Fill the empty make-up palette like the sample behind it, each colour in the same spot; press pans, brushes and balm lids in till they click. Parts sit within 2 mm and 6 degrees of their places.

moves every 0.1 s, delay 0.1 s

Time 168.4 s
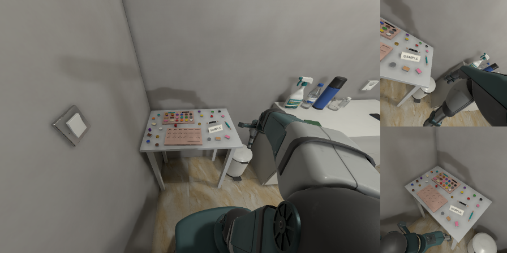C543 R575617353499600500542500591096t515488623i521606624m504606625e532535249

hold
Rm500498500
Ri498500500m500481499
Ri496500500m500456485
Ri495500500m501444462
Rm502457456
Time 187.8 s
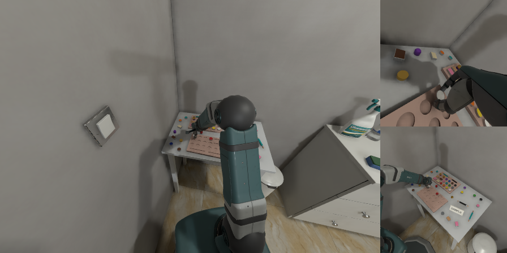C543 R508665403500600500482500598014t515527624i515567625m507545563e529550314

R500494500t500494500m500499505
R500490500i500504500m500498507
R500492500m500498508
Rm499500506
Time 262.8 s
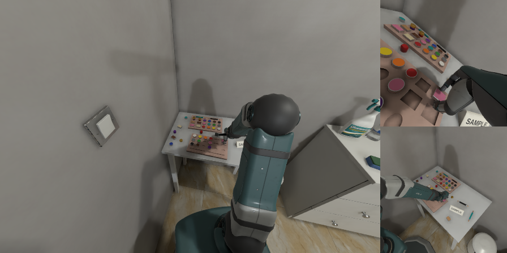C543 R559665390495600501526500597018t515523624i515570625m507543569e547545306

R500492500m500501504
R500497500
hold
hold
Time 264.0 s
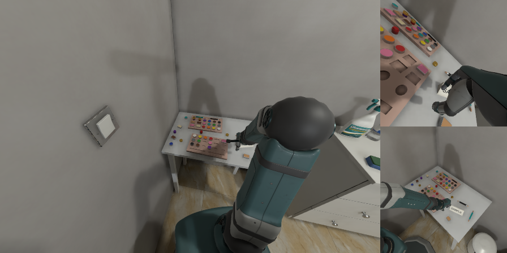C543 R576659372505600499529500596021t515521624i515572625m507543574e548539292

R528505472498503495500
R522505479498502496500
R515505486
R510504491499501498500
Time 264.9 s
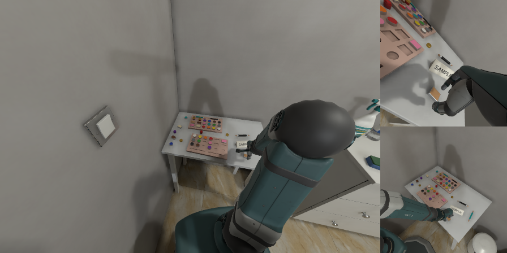C543 R588662360512599496533500594021t515521624i515572625m507543574e551538288

hold
R500504505
R500509509500500501500
R500512507
R500511502t500505500i500496500
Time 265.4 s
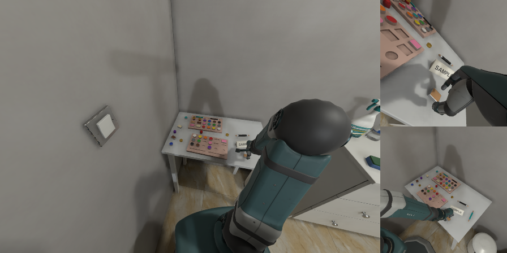C543 R588664362511599496533500594021t515521624i515572625m507543574e553539290

R499508500
R500505500i500496500
R500503500t500504500i500496500
R500501500t500503500i500496500
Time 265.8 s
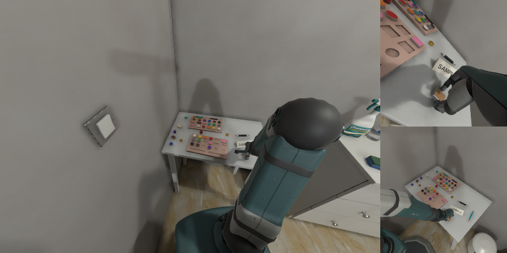C543 R588667362511599496533500594015t515526624i515569625m507543574e554541294

Rt500503500i500496500
Rt500504500i500496500
Rt500501500i500498500
Rt500503499i500497499
Rt501506498i501493498m500500498
R500500500501503502500t501510497i502491497m500500497
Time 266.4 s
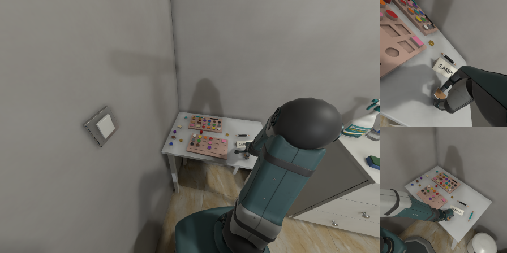C543 R588668362511599496533500594011t515529624i515565625m507543574e554541294

R501501500502507504500
R501502500502508505500i501491498m500500497
R501502499502508505500m500500497
R501501499503509505500m500500497
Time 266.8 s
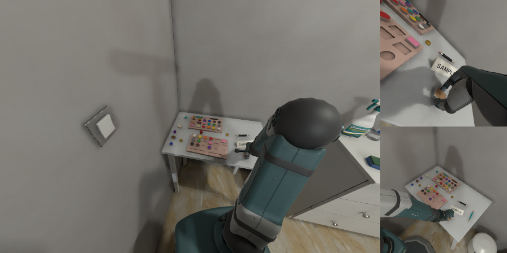C543 R588668362506600498540500592009t515530624i516564625m507543571e555541294

R501501499503509505500m500500497
R501501499503509505500
R501501499502508505500t501507498i501493498m500500498
R501501499501505503500t500502500i500498500m500500501
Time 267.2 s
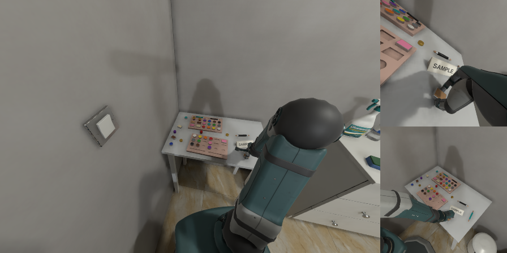C543 R588668362498600502552499586009t515530624i515564625m507544567e555541294

R500500500t500499500i500501500
Rt500498500i500503500
R500499500
Rt501501500i500498500m499500506
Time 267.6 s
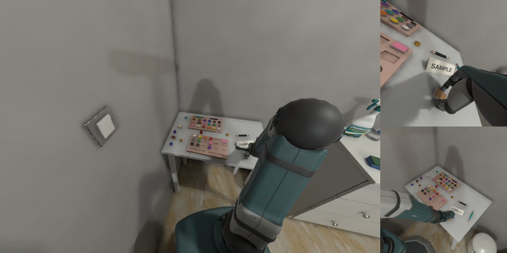C543 R588668362495600503555500583011t514528624i515566625m507544568e555541294

Rt501505499i500494499m499500505
Rt501509498i501490498m500500501
Rt501510498i501490497m500500497
R500499500
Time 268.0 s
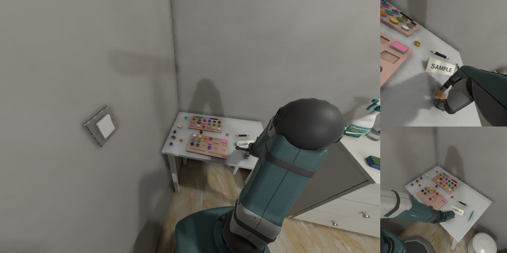C543 R588668362495600503555500583010t515529624i515564625m506543572e555541294

R500492500m500500497
R498485501m500500497
R491481505500497500500m500500497
R481482511500494500500
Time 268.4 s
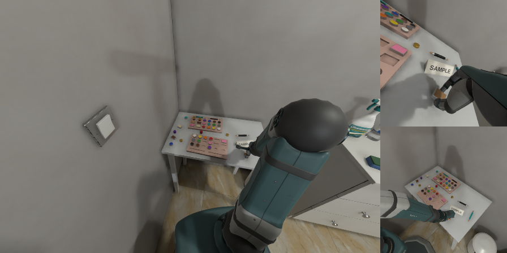C543 R588664362495600503555500583009t515529624i515564625m506543568e553540291

R468486519500491500500m500500497
R457491525500488500500
R452498529500486500500
R452503528500487500500m500501498
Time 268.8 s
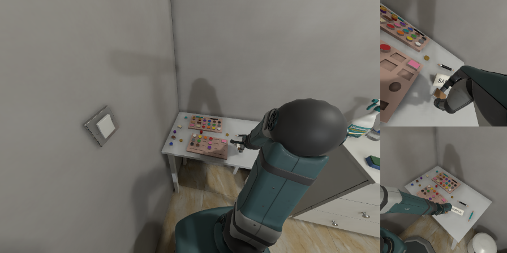C543 R576658369495600502544500590009t515529624i515564625m507543564e548538289

R459505524500489501500
R468507518500492501500
R477507512501495500500
R485506507501497500500
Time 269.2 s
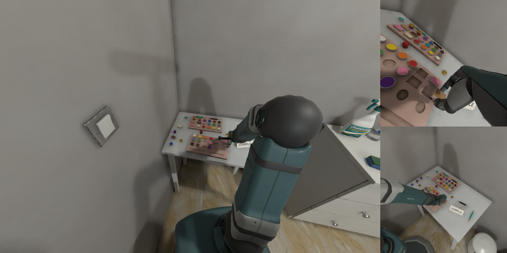C543 R560660379495600501529501596009t515529624i515564625m507544563e546540295

R492503504
hold
R499500500500500500500
hold
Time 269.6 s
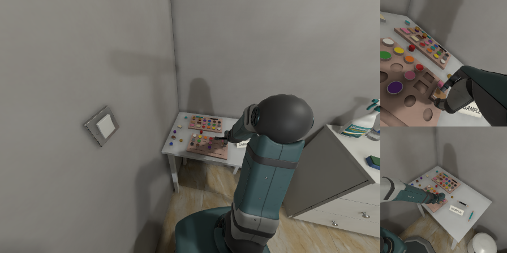C543 R556662381495600502526500597009t515529624i515564625m507544563e545541297

hold
hold
R500503501500499500500
R500506501500498499500
R500507501
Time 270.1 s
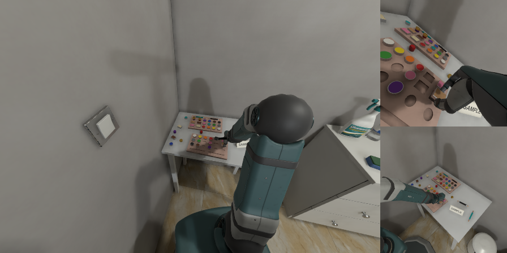C543 R556662381495600502526500597009t515529624i515564625m507544563e545541298

R500505500
R500504499
R500503499
hold
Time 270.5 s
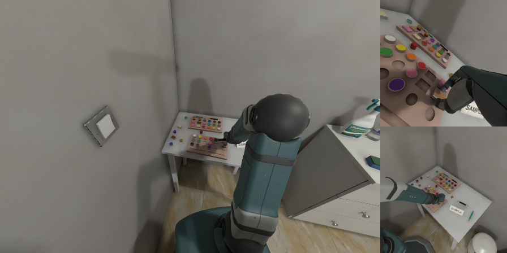C543 R556665381496600501524500597009t515529624i515564625m507544563e545542300

Rt500507498i501494498
Rt500502500i500498500
Rt500499500i500501500
Rt500497500i500502500
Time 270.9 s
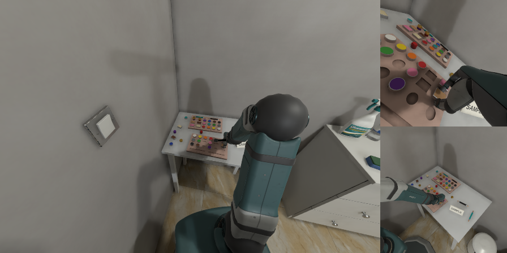C543 R556665381496600501524500597010t515529624i515565625m507544563e545542300

hold
Ri500501500
R500499500
R500494498
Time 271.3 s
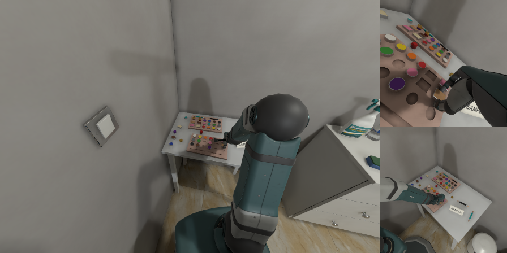C543 R556665381496600501524500597013t515527624i515566625m507544563e545542300

R500489497m500500501
R500491498t500499500i500501500m500499505
Rm500499506
Ri500502500m500499505
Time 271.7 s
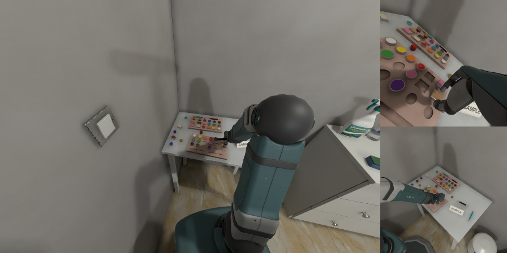C543 R556662380496600502524500597014t515526624i515567625m507544565e545541297

R500500500m500500503
R501498501m500500506
R508491506499497497500t501504500i501496500m500500505
R518485512498494494500t500501500i500498500m500501504
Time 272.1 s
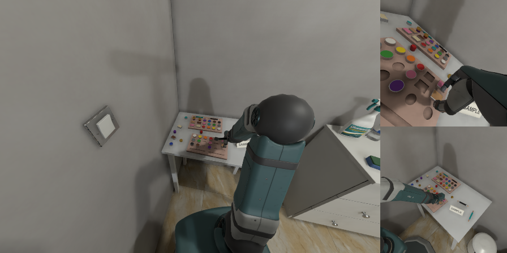C543 R557661381496600501524500597015t515526624i515569625m507543571e545540297

R530486519498493491500t500503500i500498500
R539490526498492489500t500499500i499501500
R544496530498491488500t500503500i500497500
R545500529499490487500t501506499i501493499m500500497
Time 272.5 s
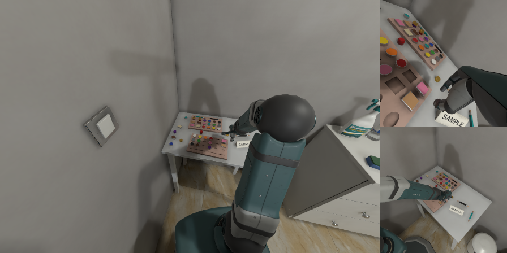C543 R570656390510599498513500599012t515528624i515567625m507544574e547542299

R545504528500490487500t501509498i501490498
R544507527500490487500t500497500i500502500m500500501
R536510523500492489500i499506501
R527511517501494491500t499493502
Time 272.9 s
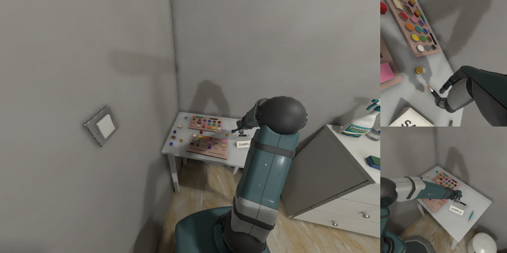C543 R589658402529596500498501600005t515532623i516562624m507544573e554548309

R517509510501495493500t500497501
R511507505501497495500
R505504502
hold
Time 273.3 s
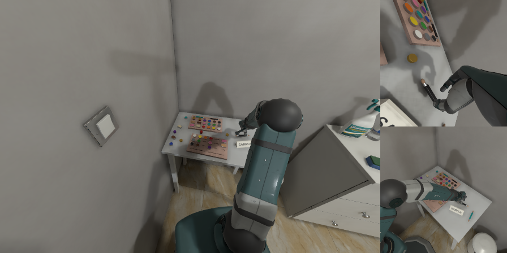C543 R596661406537593503492500600013t515527624i515566625m507544574e558553314

hold
R501506501500501501500
R501511502
R501513502500501501500
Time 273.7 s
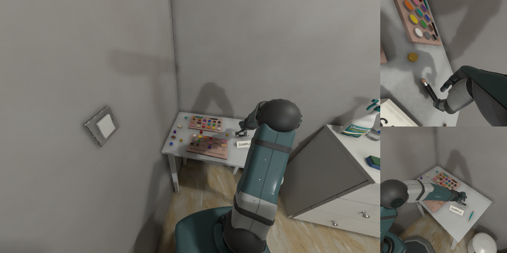C543 R597663407536593502493500600013t515527624i515566625m507544574e559554315

R500511501t500506500i500496500
R500509500
R500506500i500496500
Rt500505500i500495500
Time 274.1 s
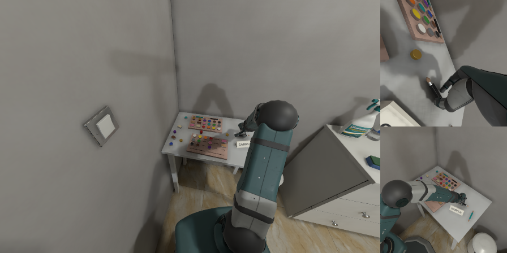C543 R597668407535593502494500600006t515532624i515563625m507544574e560556318

Rt500504500
Rt500504500i501495500
Rt500504500i501495500
Rt500502499i500497499
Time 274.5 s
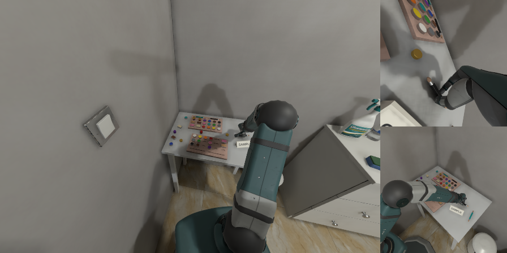C543 R597668407536593502494500600001t515535625i516559626m507544574e560557318

Rt501506498i501494498m500500498
Rt501510496i502491496m500500497
R501500500500503503500
R501500500500506505500t501511497i502490497m500500497
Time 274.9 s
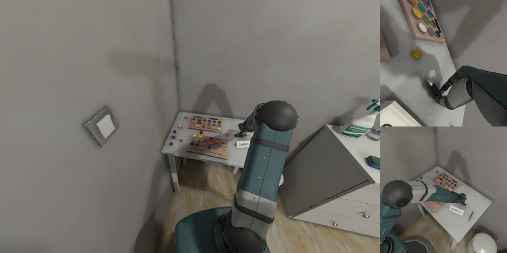C543 R597668407535594502494500600000t516537624i516558625m507544572e560557318

R501500501500508507500t501510497i501490497m500500497
R501500501500508507500m500500497
R501501501500508506500m500500497
R501501500501508506500
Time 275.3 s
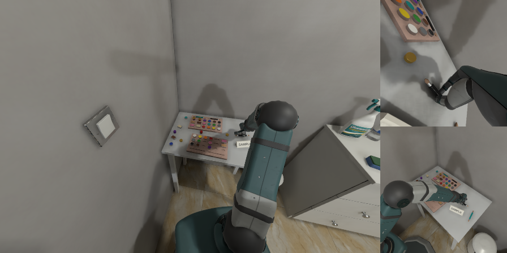C543 R597668407526597499506500600000t515537624i516558625m507544569e561557318

R502500500501508506500m500500497
R502500500501508506500
R502500500501511508500m500500497
R502500499502514510500
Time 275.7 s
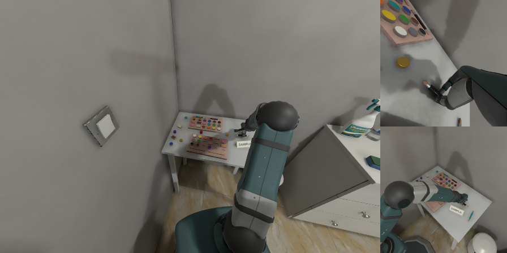C543 R597668407517599497518500598000t515537624i516558625m507544566e561557318

R503500499503516511500m500501497
R502500499504517511500
R502501499504516511500
R502501499505516510500
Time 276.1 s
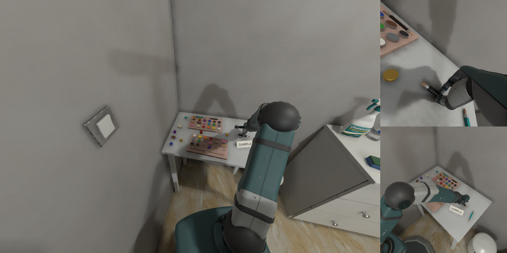C543 R597668407500600500541500591000t515537624i516558625m507545563e562558318

R502501499506516510500
R502500499506516510500
R501501498507516510500
R501501498507515509500t503510497
